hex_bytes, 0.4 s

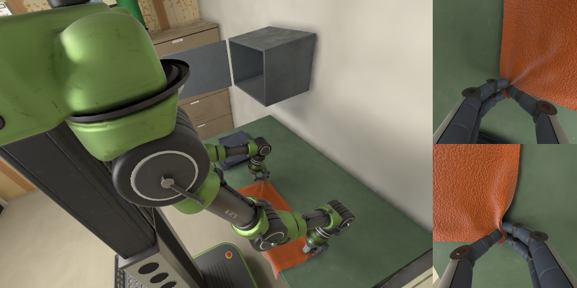R 242 915 347, 1 100 1, 93 -1 37, 0, tips 0 -12 144, 12 3 146, -12 2 146. L 106 880 727, 29 95 11, -89 31 -35, 0, tips 0 10 145, 12 -3 146, -12 -3 147. Base. Camera 935, -12 63 77, 98 18 0

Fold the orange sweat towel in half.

83685D71E697800802FFF8008008008008008008008008007D77DE81B800800800FFD800800800800800800800800800800800800
